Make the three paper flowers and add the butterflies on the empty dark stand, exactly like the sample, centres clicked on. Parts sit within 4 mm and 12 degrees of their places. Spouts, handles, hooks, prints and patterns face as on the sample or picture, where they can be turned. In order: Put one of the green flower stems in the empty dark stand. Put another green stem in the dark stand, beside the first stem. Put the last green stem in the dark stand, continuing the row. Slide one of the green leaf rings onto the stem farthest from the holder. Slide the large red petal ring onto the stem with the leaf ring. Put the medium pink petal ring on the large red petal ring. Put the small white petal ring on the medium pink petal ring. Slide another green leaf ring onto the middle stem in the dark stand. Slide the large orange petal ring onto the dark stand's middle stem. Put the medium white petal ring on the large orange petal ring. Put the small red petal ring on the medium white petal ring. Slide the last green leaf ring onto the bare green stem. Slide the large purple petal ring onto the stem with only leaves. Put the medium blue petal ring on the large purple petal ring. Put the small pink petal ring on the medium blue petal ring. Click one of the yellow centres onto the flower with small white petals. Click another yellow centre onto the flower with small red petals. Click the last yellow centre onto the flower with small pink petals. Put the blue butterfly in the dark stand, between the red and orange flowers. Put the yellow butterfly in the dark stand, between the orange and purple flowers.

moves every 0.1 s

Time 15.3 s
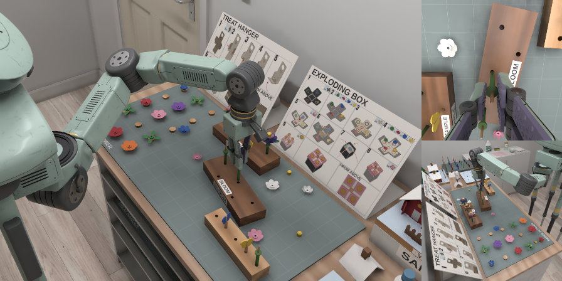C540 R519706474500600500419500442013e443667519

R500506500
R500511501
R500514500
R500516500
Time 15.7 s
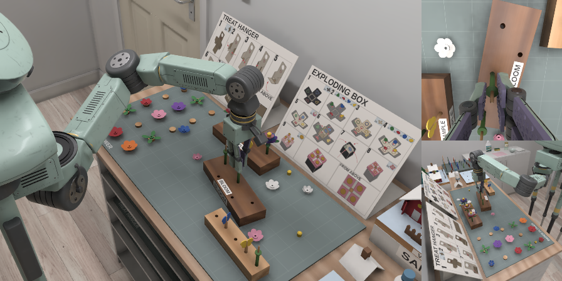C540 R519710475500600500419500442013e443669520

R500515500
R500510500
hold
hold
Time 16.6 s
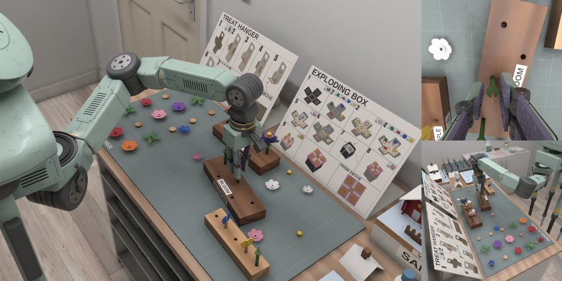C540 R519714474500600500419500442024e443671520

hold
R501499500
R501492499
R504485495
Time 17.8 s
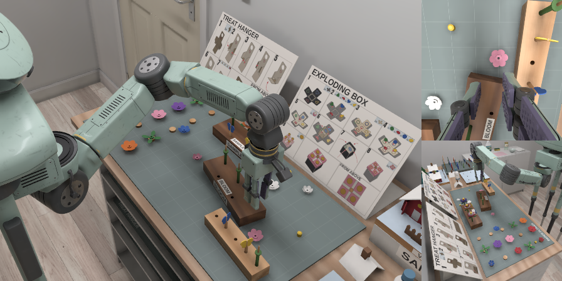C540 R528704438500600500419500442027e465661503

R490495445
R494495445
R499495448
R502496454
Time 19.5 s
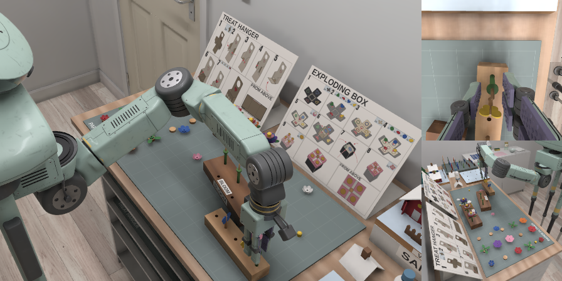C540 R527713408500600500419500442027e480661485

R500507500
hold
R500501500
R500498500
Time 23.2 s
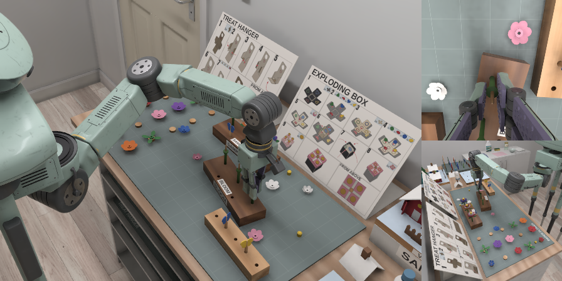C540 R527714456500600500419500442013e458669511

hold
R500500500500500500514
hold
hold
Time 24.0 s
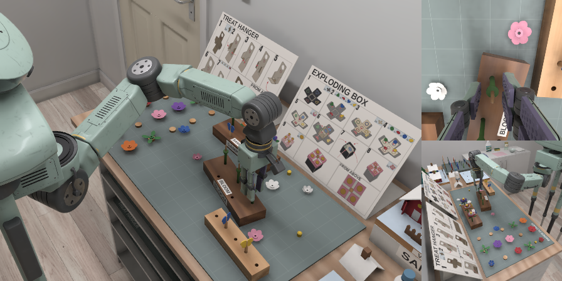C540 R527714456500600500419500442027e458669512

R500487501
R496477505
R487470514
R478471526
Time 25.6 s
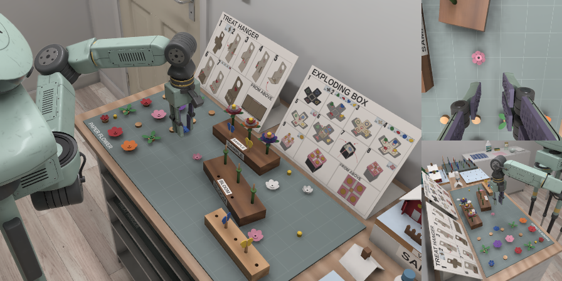C540 R479707511500600499419500442027e394668525

R464513542e455501490
R464511540e461507491
R464513541e463508490
R465512541e466499486
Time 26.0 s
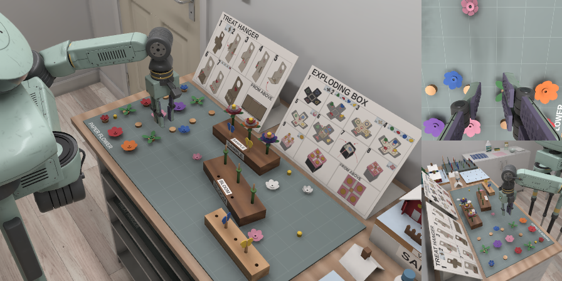C540 R464712528500600499419500442027e377670520

R464512542501499500500e469501486
R464512541e473508489
R465513541
R465513541
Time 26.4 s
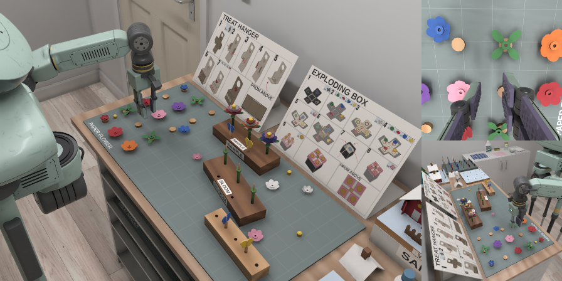C540 R448717545501600499419500441027e365673516

R465513540
R465513540
R468513537
R472512532
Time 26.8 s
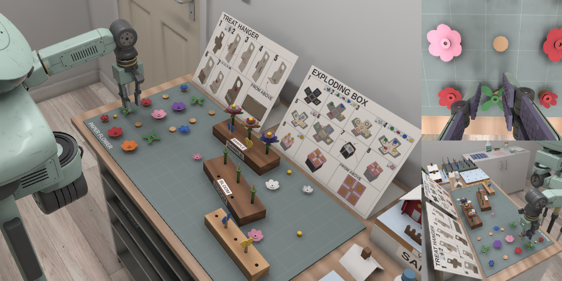C540 R434723561501600499419500441027e359678513

R481510522
R489507514
R496503505
R499501501
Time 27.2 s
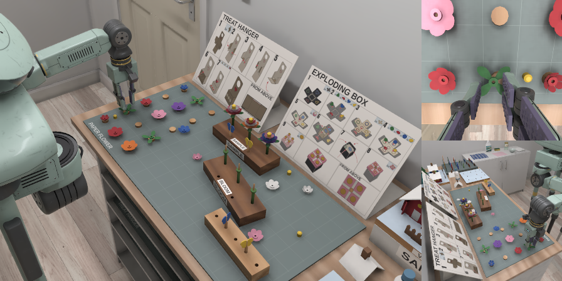C540 R430725566500600500419500441027e358680513

hold
hold
R501506499
R501512499
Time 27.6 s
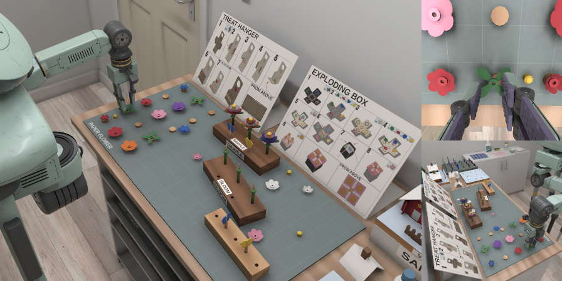C540 R430727565500600500419500441027e358680513

R500512499
R500509499500500500483
R500505499
R500502500
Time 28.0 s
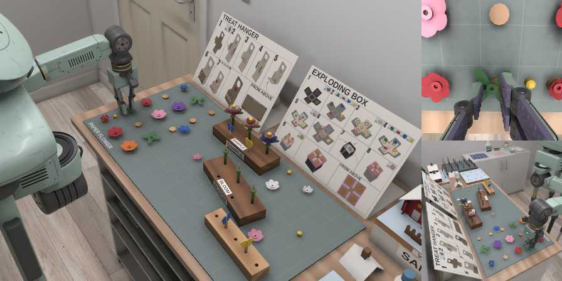C540 R430730565500600500419500441018e357682513

hold
R501501500
R504493498500501500500
R508484493
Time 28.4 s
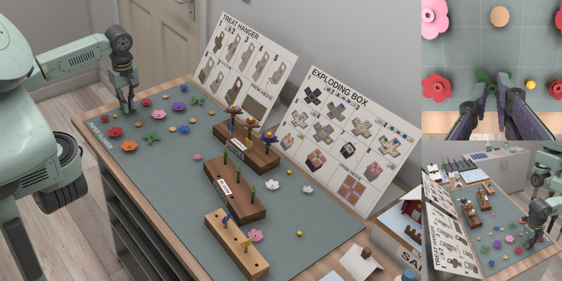C540 R431728565500600500419500442012e358682513

R520476483500502500497
R530475472500503500500
R538478465500503500500
R540481464500503500500
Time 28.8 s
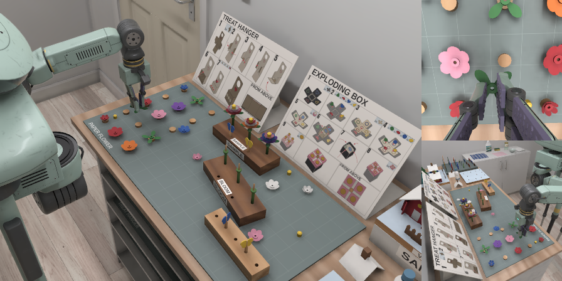C540 R444719553500600500417500445012e362676515

R542482463500503500500
R541484463499503500500
R541486463499503500500
R542486462500503500500
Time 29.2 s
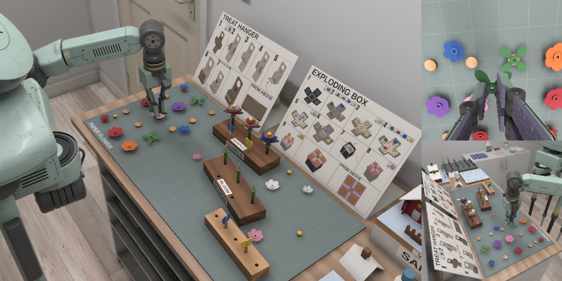C540 R461712537499600500414500448012e373670519

R542487462500503500500
R541487462499503499500
R541487462499503499500
R542488462
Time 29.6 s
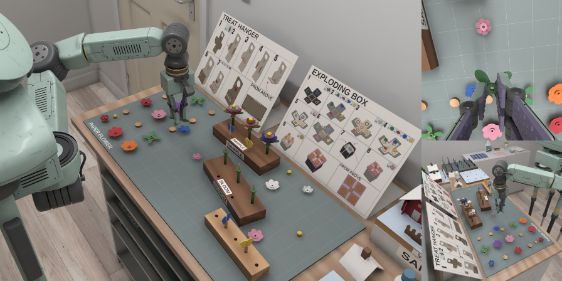C540 R478706522500600500412500452012e388664522

R543488462500503500500
R543489461500503500500
R542490462500503500500
R542492462499503499500
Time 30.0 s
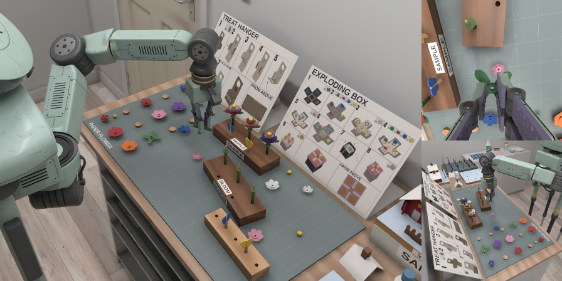C540 R497702506499600500410499455012e407658522

R539495464500503499500
R535498468500503499500e543505498
R526503476e533511500
R516507486e519509501
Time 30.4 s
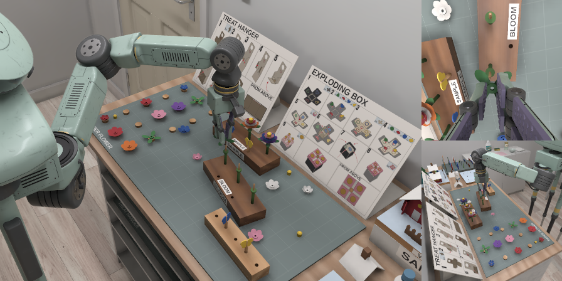C540 R510702494500600500409500458012e425659521

R507506494
hold
hold
hold
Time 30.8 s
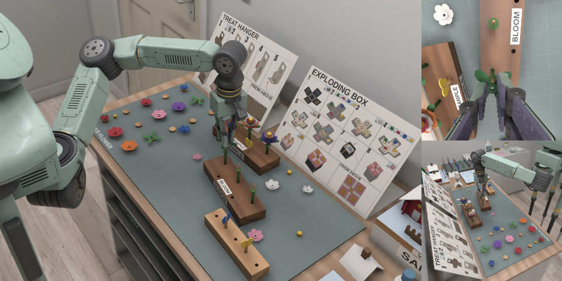C540 R511703493500600500409500458012e427659521

R499503500500497500500
R499506500500493500500
R499510500500494500500
R500513500
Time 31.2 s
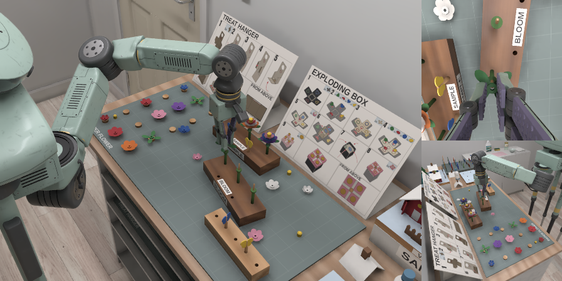C540 R510706493500600500412500452012e426660521

R500514500
R500514500500500500513
R500509500
R500504500
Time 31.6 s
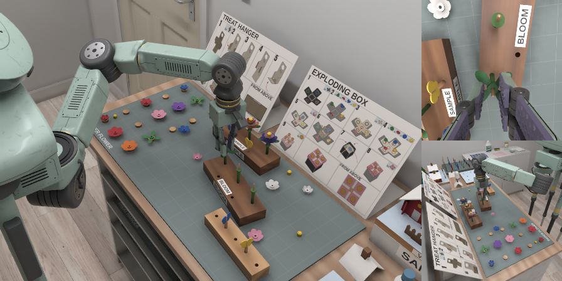C540 R510711493500600500412500452023e426662522

hold
hold
R500498500
R500497500
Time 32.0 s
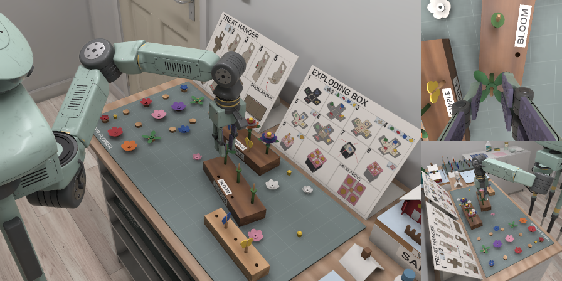C540 R510710493500600500412500452025e426662522

R500497500
hold
hold
hold
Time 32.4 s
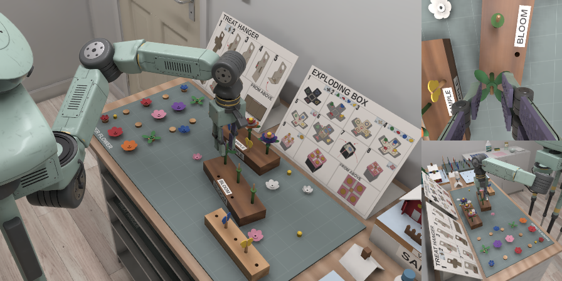C540 R510710493500600500412500452025e426662522

hold
hold
hold
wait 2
R499491501
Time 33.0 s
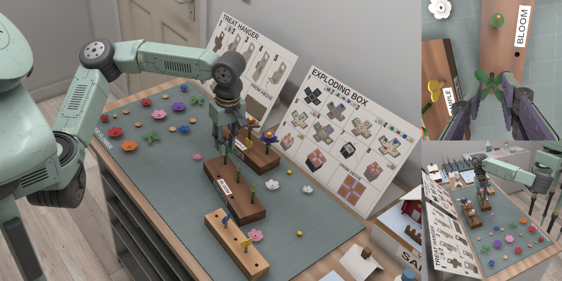C540 R510710493500600500412500452025e426662522

R496482502500501500500
R485478508500502500500
R472482514
R461490520500502500500
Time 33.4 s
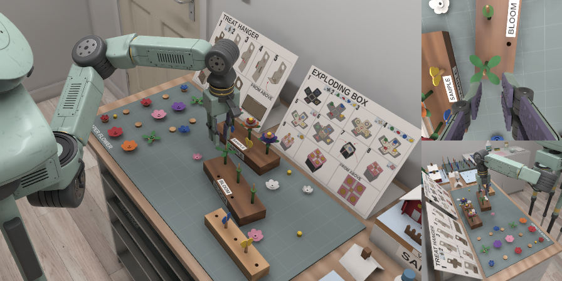C540 R504702496500600500411501454025e419659522

R456498522499503500531
R453505523499503501500
R451508524500503501500
R453511523500503501500
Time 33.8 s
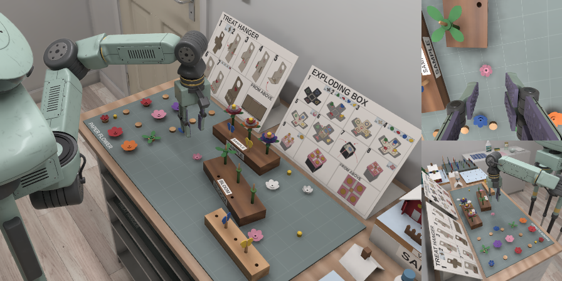C540 R485703505501600500409501458038e399664524

R454512523500503501500e451515496
R453514523500503501500e447503487
R453514523e448503484
R454515523500502501500e451509484
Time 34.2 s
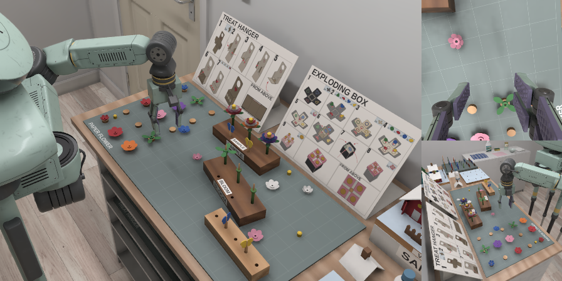C540 R466708515500600500408500461056e377668520

R454516523500503501500e452505479
R455516522500503500500e456504476
R454515522500503500500e458509476
R454516523500503501500e460504473
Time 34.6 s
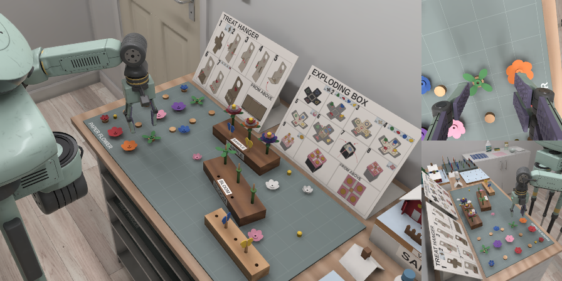C540 R446715524501600500406501465056e358672511

R454516523500503501500e464503472
R459515520e471509477
R464514518500502500500
R474512514
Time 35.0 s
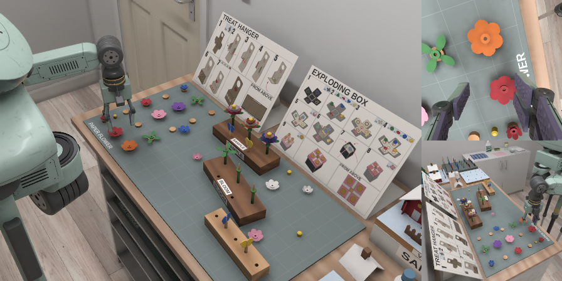C540 R429722532501600499405500469056e345676500

R483509509501501501500
R492505504
hold
hold
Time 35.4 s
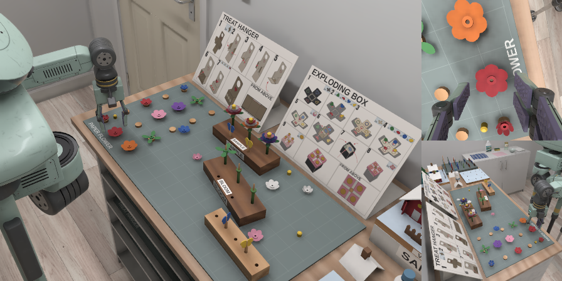C540 R424724535500600500405500470056e343678498

hold
R501506499500499500500
R502512498500498500500
R501513498
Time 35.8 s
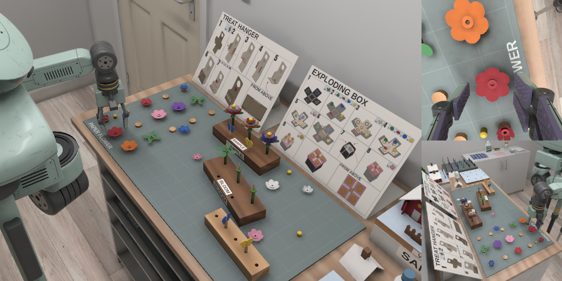C540 R424727534500600500405500468056e343679498

R500510500500500500486
R500506500
R500503500
hold
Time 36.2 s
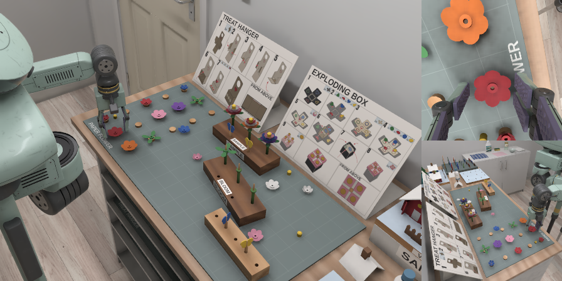C540 R424729534500600500405500468056e342680499

R500499500
R504491498500499500500
R510482495
R523476489500499500500
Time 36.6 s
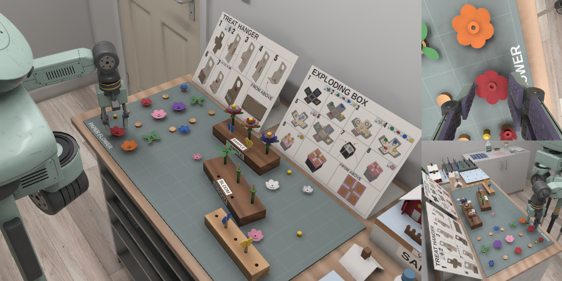C540 R427725533500600500406500467042e343678499

R536474482500499500500
R545476478500499500500
R547479477500498500500
R548481477
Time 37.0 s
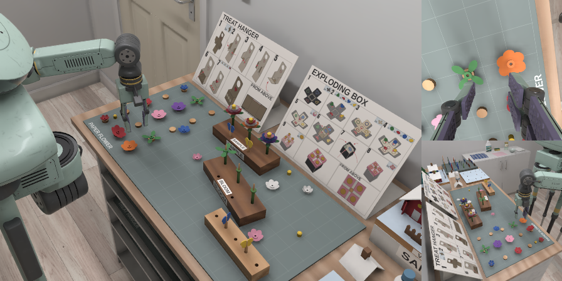C540 R446715524499600501406500465042e356669508

R549483476
R550484475499499499500e544477516
R550485475499498499500e547479514
R550485476500498499500e551494519
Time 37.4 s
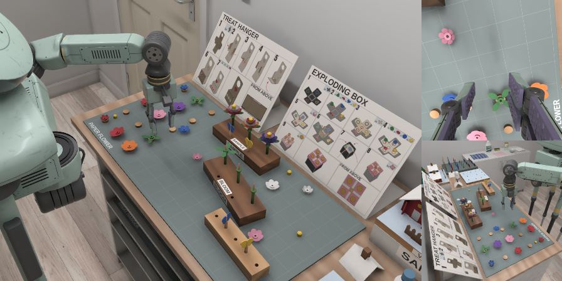C540 R467708514500600500407500463042e375659515

R550486476500498500500e554496517
R550487476e553493511
R549487476500499499500e556499510
R550488475500499499500e556500507
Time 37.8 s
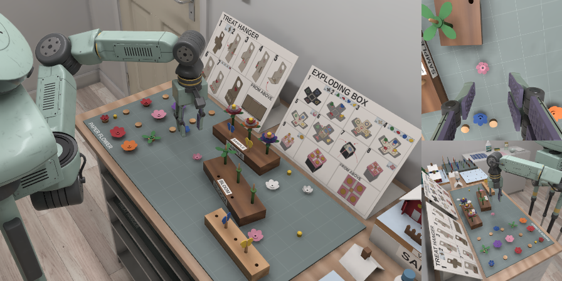C540 R488702504499600500408499462042e398658521

R550490475500498499500e555494500
R548493476
R543496479500499499500e547500495
R531502486500499499500e537512500
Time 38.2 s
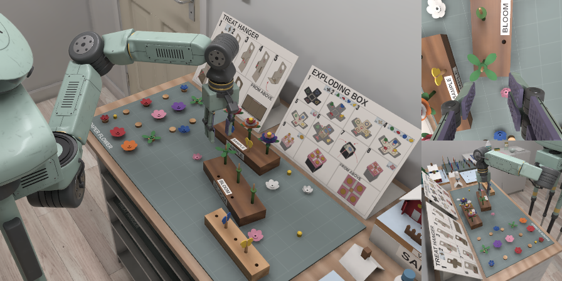C540 R507700494499600500409499460042e421656520

R519507492e523513502
R509506496
hold
hold
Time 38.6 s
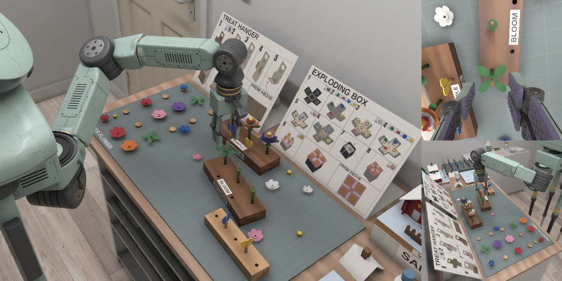C540 R511701493500600500409500459042e427659521

hold
hold
hold
hold
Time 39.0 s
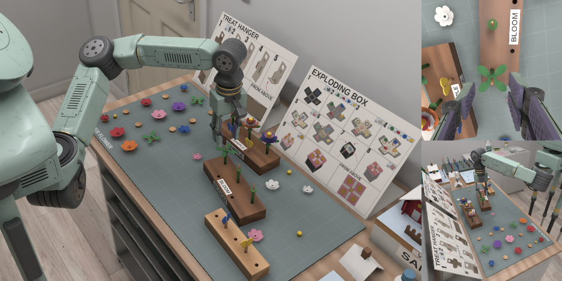C540 R511701493500600500409500459042e427659521

hold
hold
hold
hold
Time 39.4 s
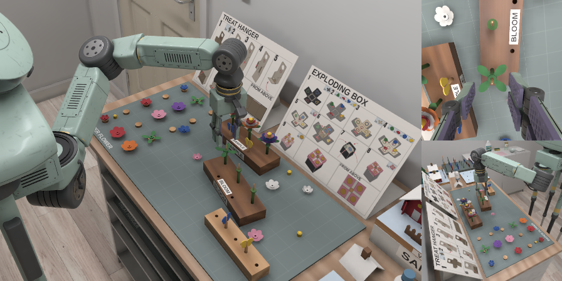C540 R511701493500600500409500459042e427659521

hold
hold
hold
hold
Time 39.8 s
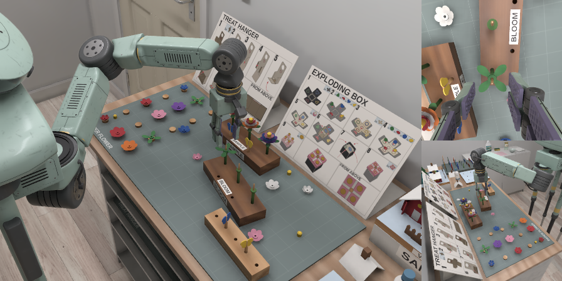C540 R511701493500600500409500459042e427659521

hold
hold
hold
hold
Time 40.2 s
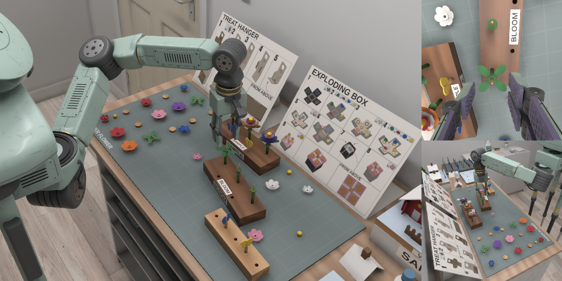C540 R511701493500600500409500459042e427659521

hold
hold
hold
hold
